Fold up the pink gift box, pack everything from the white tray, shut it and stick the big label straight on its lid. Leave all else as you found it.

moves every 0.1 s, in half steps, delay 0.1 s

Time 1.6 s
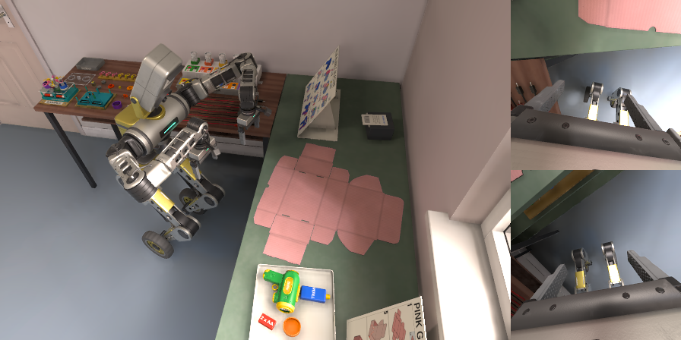C548 R436762487500600500450500413110e393718430 L480762533500600500450500413110e477717604

hold
B504500496
B515500484
B530499468
L502502496 B544498454
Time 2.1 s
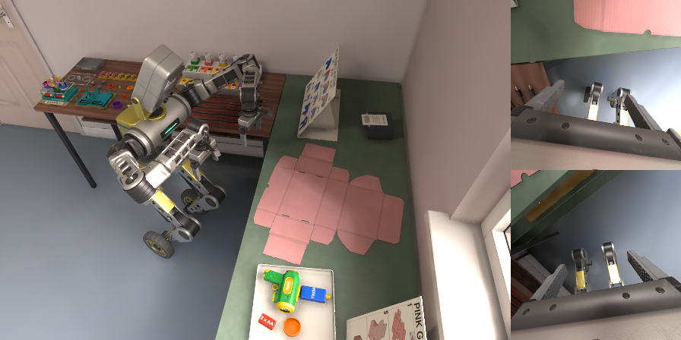C548 R437762484500600500448500415110e393718428 L482761528500600500448500415110e480717601

R500502497 B554497444
B559497438
L500500497 B560497437
B557497440
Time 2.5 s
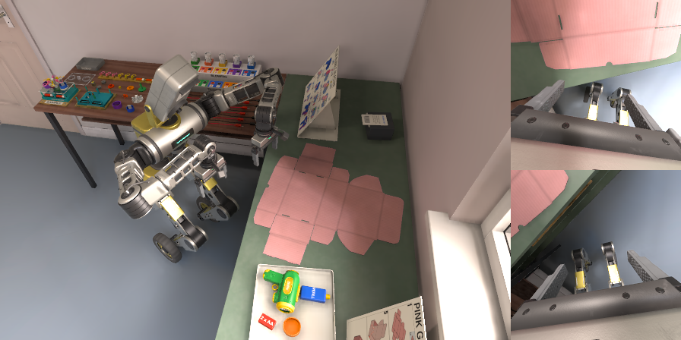C548 R445762460500600500434500425110e392718414 L497762495500600500434500425110e506717571

B550497448
B539498459
L500500503 B524499473
B510500489
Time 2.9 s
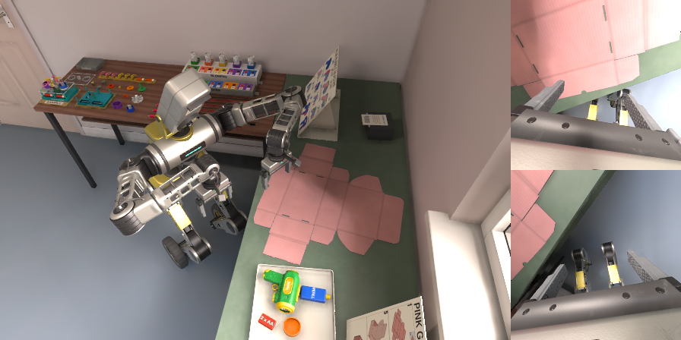C548 R449762438500600500424500435110e390718400 L506762466500600500424500435110e526717536

R500498503 L499498506 B501500505
B500500519
B502500532
R503500500 B504500543
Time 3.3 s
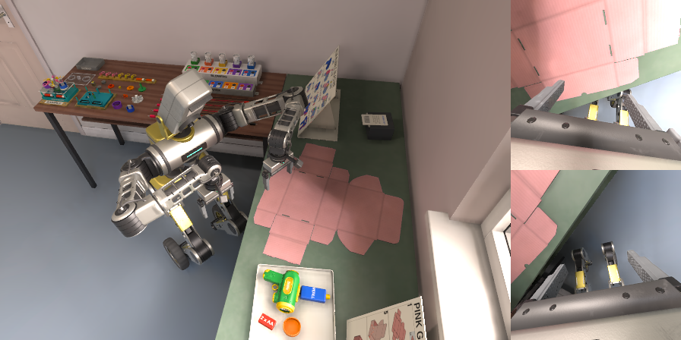C548 R452762439500600500425500433110e392718398 L508761468500600500425500433110e528717535

L501500502 B505500553
B505501562
L501500502 B506501569
B507500574
